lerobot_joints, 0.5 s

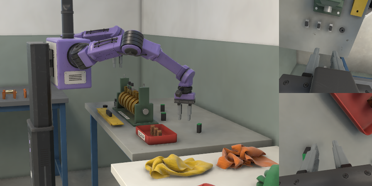R joints 123 56 29 88 -49 -71 -17, 518 -422 901, -1 0 -100, -79 61 1, 34. L joints 124 75 69 117 -37 -119 -13, 430 326 1082, 0 0 -100, -100 7 0, 30. Torso joints 781. Base. Camera -384 -2103 1356, 36 92 -17, 93 -37 0
{"right_j1.pos": 123.0, "right_j2.pos": 56.0, "right_j3.pos": 28.9, "right_j4.pos": 88.2, "right_j5.pos": -48.6, "right_j6.pos": -70.6, "right_j7.pos": -16.5, "right_grip.pos": 36, "left_j1.pos": 124.2, "left_j2.pos": 75.3, "left_j3.pos": 68.6, "left_j4.pos": 116.6, "left_j5.pos": -36.6, "left_j6.pos": -119.5, "left_j7.pos": -13.0, "left_grip.pos": 31, "t1.pos": 780.7, "forward.pos": 0.0, "left.pos": 0.0, "turn_left.pos": 0.0}

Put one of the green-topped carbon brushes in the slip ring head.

{"right_j1.pos": 108.9, "right_j2.pos": 42.4, "right_j3.pos": 34.3, "right_j4.pos": 62.6, "right_j5.pos": -33.9, "right_j6.pos": -72.3, "right_j7.pos": -12.2, "right_grip.pos": 36, "left_j1.pos": 124.3, "left_j2.pos": 75.3, "left_j3.pos": 68.7, "left_j4.pos": 116.6, "left_j5.pos": -36.4, "left_j6.pos": -119.6, "left_j7.pos": -12.8, "left_grip.pos": 32, "t1.pos": 780.2, "forward.pos": 0.0, "left.pos": 0.0, "turn_left.pos": 0.0}
